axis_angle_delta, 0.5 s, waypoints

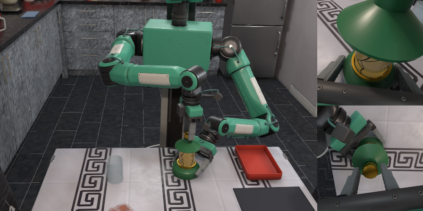R 655 94 166, 0 -1 -100, 93 37 0, 42. L 655 94 21, 70 -52 -49, -59 -80 0, 101. Base. Camera 1687 105 779, -89 -10 -44, -13 99 2

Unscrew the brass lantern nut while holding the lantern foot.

right position: 0.0 0.0 0.0; rotation: -0.02 0.02 -1.00 5.8; gripper: 0.2
left position: 0.0 0.0 0.0; rotation: -0.15 -0.98 0.16 0.1; gripper: 9.1
base: 0.0 0.0 0.0
